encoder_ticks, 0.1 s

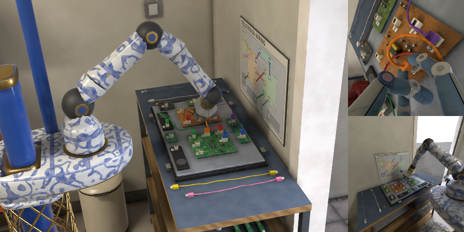R joints -11 49 -13 99 73 61 36, 545 197 75, 2 74 -68, 2 -68 -74, 23, tips 0 29 103, 15 3 149, -14 2 149. Torso joints 591. Base. Camera 109 -1515 1053, 16 86 -49, 97 -22 -6
1924,2606,1904,3177,2884,2739,2462,23,0,29,103,15,3,149,-14,2,149,591,0,0,2048

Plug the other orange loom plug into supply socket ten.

1891,2594,1885,3174,2855,2710,2507,8,0,28,102,4,2,145,-3,3,144,591,0,0,2048
